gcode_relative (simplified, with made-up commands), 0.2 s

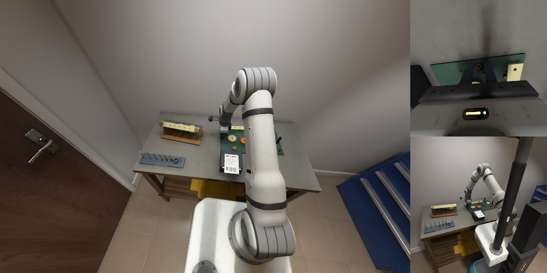R 605 121 24, 0 0 -100, 100 4 0, 25. Base. Head 8 51. Camera 0 160 746, 63 8 -77, 13 -99 0

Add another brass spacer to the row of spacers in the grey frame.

G91 G1 X0.2 Y0.0 Z-1.9
